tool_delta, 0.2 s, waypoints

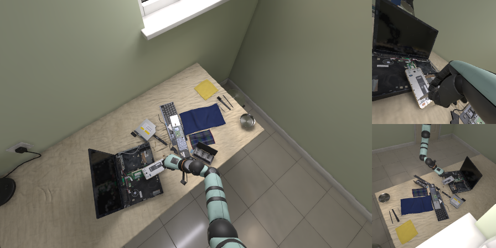R -116 917 97, -33 94 -7, -86 -26 44, 0, tips 14 38 123, 21 53 125, 5 51 124, -12 43 55, -28 40 51. Base. Camera 1777, 0 93 38, 100 0 0

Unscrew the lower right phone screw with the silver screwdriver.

R504499503501500473500t501514494i499489495m500497499r500499501l500500500
